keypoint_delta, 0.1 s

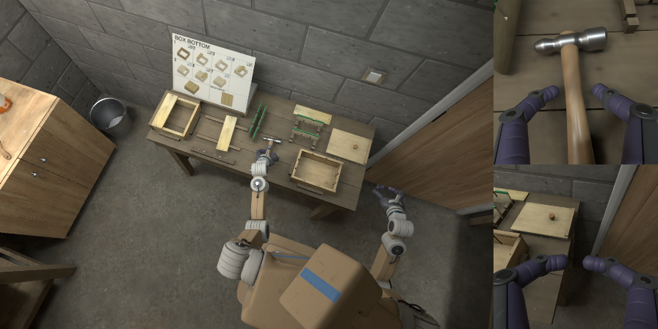R 589 1180 288, 17 58 80, 98 0 -20, 15, tips 0 -16 130, 0 16 131. L 101 1366 516, 23 74 63, 94 0 -34, 40, tips 0 29 146, 0 -28 147. Base. Camera 1385, -1 95 31, 100 1 0

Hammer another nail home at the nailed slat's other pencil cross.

R500500500t500500500i500500500 L500502500t500500500i500500500 B500500500
